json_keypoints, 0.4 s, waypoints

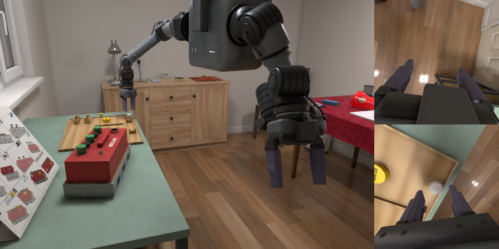R 180 -706 72, 0 0 -100, -92 -40 0, 52. L 220 595 227, 16 41 -90, 98 -19 9, 94. Base. Camera 666 942 511, -45 -84 -31, -88 47 1
{"right": {"points": [180.0, -706.0, 191.9, 213.3, -691.4, 72.1, 147.3, -720.3, 71.8]}, "left": {"points": [201.0, 545.7, 334.9, 276.1, 584.6, 232.5, 164.7, 606.4, 222.4]}, "base": [0.0, 0.0, 0.000]}

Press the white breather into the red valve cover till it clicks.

{"right": {"points": [180.6, -705.6, 188.0, 214.1, -691.0, 68.1, 148.0, -719.9, 67.9]}, "left": {"points": [201.3, 545.5, 334.8, 276.5, 584.4, 232.4, 165.1, 606.1, 222.3]}, "base": [0.1, -0.2, 0.000]}
